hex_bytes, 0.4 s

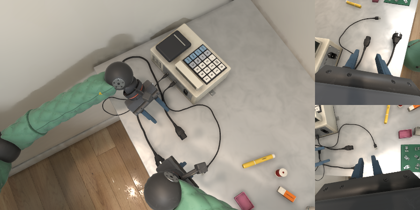R 83 835 66, 35 89 30, 65 0 -76, 24. L 3 914 262, 60 70 -38, -72 26 -65, 49. Camera 1005, 0 95 31, 100 0 0

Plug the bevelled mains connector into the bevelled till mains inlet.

7FD7FB7FE800800800C8D7DF7F19687F18F09DF8DF
